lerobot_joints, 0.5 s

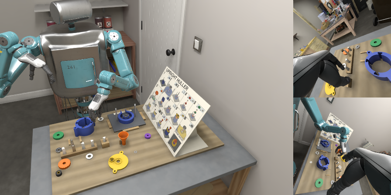R joints 63 34 -12 129 89 -115 12, 370 -179 359, 0 0 -100, 50 87 0, 96, tips 15 -12 123, 21 106 124, 4 106 125. L joints 44 13 -33 105 37 -91 0, 498 48 157, -1 0 -100, -69 72 1, 15, tips 16 -25 125, 16 -68 125, 6 -44 74. Torso joints 324. Base. Camera 1422 11 881, -79 27 -55, 31 95 1
{"right_j1.pos": 63.4, "right_j2.pos": 33.9, "right_j3.pos": -12.2, "right_j4.pos": 129.0, "right_j5.pos": 88.9, "right_j6.pos": -115.1, "right_j7.pos": 12.3, "right_grip.pos": 100, "right_thumb_x.pos": 15.0, "right_thumb_y.pos": -12.0, "right_thumb_z.pos": 123.1, "right_index_x.pos": 21.2, "right_index_y.pos": 105.6, "right_index_z.pos": 124.3, "right_middle_x.pos": 4.1, "right_middle_y.pos": 106.3, "right_middle_z.pos": 125.3, "left_j1.pos": 44.1, "left_j2.pos": 12.5, "left_j3.pos": -33.0, "left_j4.pos": 105.3, "left_j5.pos": 37.2, "left_j6.pos": -90.7, "left_j7.pos": -0.1, "left_grip.pos": 16, "left_thumb_x.pos": 15.5, "left_thumb_y.pos": -25.3, "left_thumb_z.pos": 124.6, "left_index_x.pos": 15.5, "left_index_y.pos": -67.7, "left_index_z.pos": 125.4, "left_middle_x.pos": 6.4, "left_middle_y.pos": -43.7, "left_middle_z.pos": 74.4, "t1.pos": 324.0, "forward.pos": 0.0, "left.pos": 0.0, "turn_left.pos": 0.0}

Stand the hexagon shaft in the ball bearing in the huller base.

{"right_j1.pos": 63.3, "right_j2.pos": 33.9, "right_j3.pos": -12.2, "right_j4.pos": 129.0, "right_j5.pos": 88.9, "right_j6.pos": -115.1, "right_j7.pos": 12.3, "right_grip.pos": 100, "right_thumb_x.pos": 15.0, "right_thumb_y.pos": -12.0, "right_thumb_z.pos": 123.1, "right_index_x.pos": 21.2, "right_index_y.pos": 105.6, "right_index_z.pos": 124.3, "right_middle_x.pos": 4.0, "right_middle_y.pos": 106.3, "right_middle_z.pos": 125.3, "left_j1.pos": 60.8, "left_j2.pos": 0.0, "left_j3.pos": -47.8, "left_j4.pos": 75.3, "left_j5.pos": 37.7, "left_j6.pos": -75.3, "left_j7.pos": 4.5, "left_grip.pos": 6, "left_thumb_x.pos": 15.6, "left_thumb_y.pos": -32.9, "left_thumb_z.pos": 123.1, "left_index_x.pos": 16.4, "left_index_y.pos": -60.1, "left_index_z.pos": 124.0, "left_middle_x.pos": 6.3, "left_middle_y.pos": -43.7, "left_middle_z.pos": 71.9, "t1.pos": 324.3, "forward.pos": 0.0, "left.pos": 0.0, "turn_left.pos": 0.0}
